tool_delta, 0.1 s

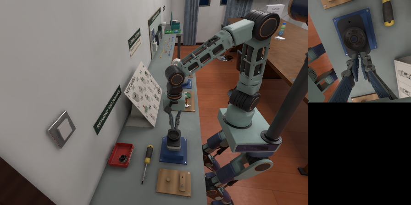R 60 583 558, 1 100 0, -99 1 17, 8. Base. Camera 731, -4 61 79, 100 7 0

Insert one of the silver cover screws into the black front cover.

R500500502500500500492 B500500500
